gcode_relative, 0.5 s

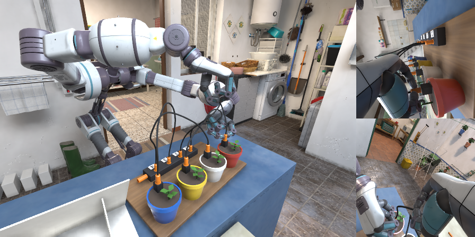R 962 -176 268, 17 6 -98, 92 34 18, 0, tips 24 48 134, 28 65 136, 9 55 79. L 993 -152 127, 70 -57 -43, 59 80 -10, 0, tips 23 -44 132, 28 -71 136, 9 -55 79. Base. Camera 1166 -745 455, -51 76 -39, 83 56 0

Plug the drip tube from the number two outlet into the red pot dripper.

T2 G91 G1 X-7.7 Y5.6 Z5.6 A0.0 B0.0 C0.0 S10.8
T2 M100 (thumb) 0.5 7.9 0.6
T2 M100 (index) -2.4 -12.0 -0.4
T2 M100 (middle) 0.0 2.1 9.0
